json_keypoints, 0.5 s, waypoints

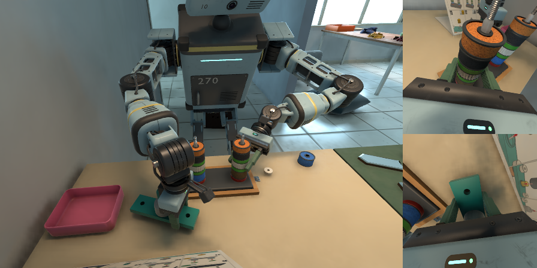R 675 -172 33, -1 -2 -100, 94 -34 0, 53. L 538 18 84, 67 -62 -40, -68 -74 1, 52. Base. Camera 996 -117 511, -83 3 -56, 5 100 -2
{"right": {"points": [675.6, -170.1, 152.5, 640.5, -160.3, 32.5, 709.2, -184.7, 32.6]}, "left": {"points": [457.6, 93.0, 132.4, 513.9, -8.3, 84.6, 562.8, 44.8, 84.2]}, "base": [0.0, 0.0, 0.000]}

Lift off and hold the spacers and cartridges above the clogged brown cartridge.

{"right": {"points": [676.0, -170.1, 129.8, 645.9, -161.8, 9.8, 705.0, -183.1, 9.9]}, "left": {"points": [457.9, 93.4, 132.5, 515.7, -6.3, 84.6, 562.0, 44.3, 84.2]}}
